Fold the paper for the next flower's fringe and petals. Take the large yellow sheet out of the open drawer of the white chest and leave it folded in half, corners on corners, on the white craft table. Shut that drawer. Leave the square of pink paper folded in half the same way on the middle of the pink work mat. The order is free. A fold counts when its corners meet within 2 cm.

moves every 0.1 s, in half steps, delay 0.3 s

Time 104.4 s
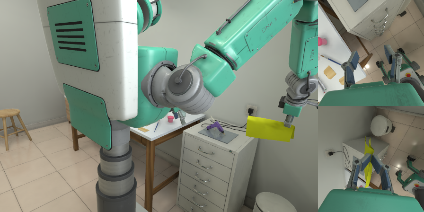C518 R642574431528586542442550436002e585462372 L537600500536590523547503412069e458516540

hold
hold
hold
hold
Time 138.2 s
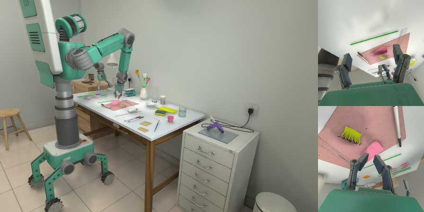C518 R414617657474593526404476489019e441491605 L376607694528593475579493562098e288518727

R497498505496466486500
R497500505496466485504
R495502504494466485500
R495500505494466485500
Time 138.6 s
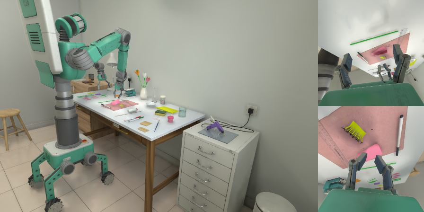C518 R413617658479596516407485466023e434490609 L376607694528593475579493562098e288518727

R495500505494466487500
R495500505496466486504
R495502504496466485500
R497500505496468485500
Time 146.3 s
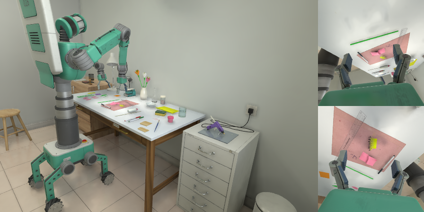C518 R425605657500600500455500411104e435483605 L376607694528593475579493562098e287518727

done
